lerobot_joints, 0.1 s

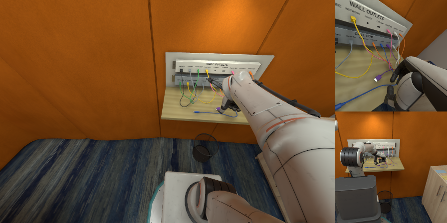R joints 11 -23 131 -44 49 47, 482 -141 943, 10 3 -99, 63 -78 4, 3, tips 25 49 154, 26 85 156, 9 62 106, -14 57 94, -30 55 85. Torso joints 353. Base. Camera 19 161 1418, 67 4 -74, 7 -100 0
{"j1.pos": 11.2, "j2.pos": -22.5, "j3.pos": 130.6, "j4.pos": -44.2, "j5.pos": 48.6, "j6.pos": 47.1, "grip.pos": 2, "thumb_x.pos": 24.5, "thumb_y.pos": 49.0, "thumb_z.pos": 154.3, "index_x.pos": 25.6, "index_y.pos": 84.6, "index_z.pos": 156.4, "middle_x.pos": 8.7, "middle_y.pos": 61.5, "middle_z.pos": 105.7, "ring_x.pos": -13.9, "ring_y.pos": 56.9, "ring_z.pos": 93.5, "little_x.pos": -30.3, "little_y.pos": 55.4, "little_z.pos": 84.8, "t1.pos": 353.4, "forward.pos": 0.0, "left.pos": 0.0, "turn_left.pos": 0.0}

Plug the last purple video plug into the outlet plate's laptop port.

{"j1.pos": 15.5, "j2.pos": -22.2, "j3.pos": 131.1, "j4.pos": -33.0, "j5.pos": 41.1, "j6.pos": 32.4, "grip.pos": 2, "thumb_x.pos": 24.6, "thumb_y.pos": 49.0, "thumb_z.pos": 154.3, "index_x.pos": 25.5, "index_y.pos": 84.7, "index_z.pos": 156.5, "middle_x.pos": 8.6, "middle_y.pos": 61.6, "middle_z.pos": 105.8, "ring_x.pos": -13.9, "ring_y.pos": 56.9, "ring_z.pos": 93.5, "little_x.pos": -30.3, "little_y.pos": 55.9, "little_z.pos": 84.6, "t1.pos": 353.4, "forward.pos": 0.1, "left.pos": 0.0, "turn_left.pos": 0.0}
